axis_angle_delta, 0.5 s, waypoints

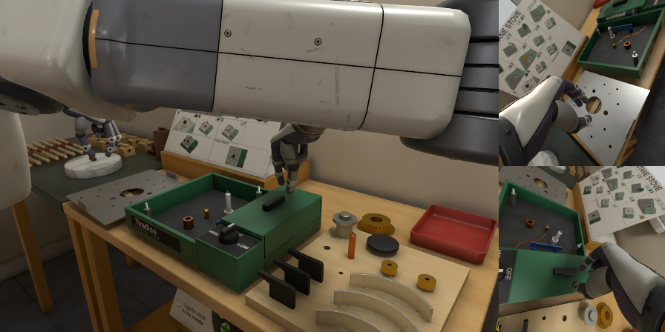R 484 -304 919, 1 1 -100, 72 69 1, 12, tips 15 27 125, 15 66 125, 7 43 73, -10 40 65, -21 40 59. L 485 185 932, 0 -1 -100, -63 78 -1, 24, tips 15 -27 124, 24 -66 125, 7 -67 125, -10 -40 66, -21 -39 59. Base. Camera -119 -509 1186, 85 40 -34, 41 -91 -3

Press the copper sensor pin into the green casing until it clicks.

right position: -2.5 -12.9 -1.3; rotation: -0.95 0.32 -0.09 0.7; gripper: 1.2; thumb: 0.0 0.0 0.0; index: 0.0 0.0 0.0; middle: -0.1 0.1 0.1; ring: 0.0 0.0 0.1; little: 0.0 -0.1 0.1
left position: 0.0 0.0 0.0; gripper: 2.4; thumb: 0.0 0.0 0.0; index: 0.0 0.0 0.1; middle: 0.0 0.0 0.0; ring: 0.0 0.0 0.0; little: 0.0 0.0 0.0
base: 0.0 0.0 0.0
